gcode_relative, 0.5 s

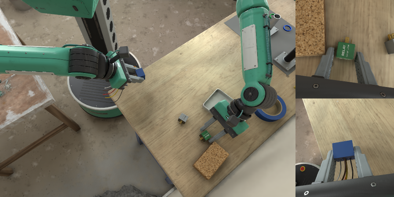R 370 354 952, -35 60 -72, 87 50 0, 31. L 519 624 871, 38 -43 -82, -75 -66 0, 37. Camera 709 441 1526, -41 -6 -91, -15 99 0

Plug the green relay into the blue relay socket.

T1 G91 G1 X0.0 Y0.0 Z0.0 A0.0 B0.0 C0.0 S1.4
T2 G91 G1 X0.7 Y-0.1 Z-4.2 A0.0 B0.0 C0.0 S0.0
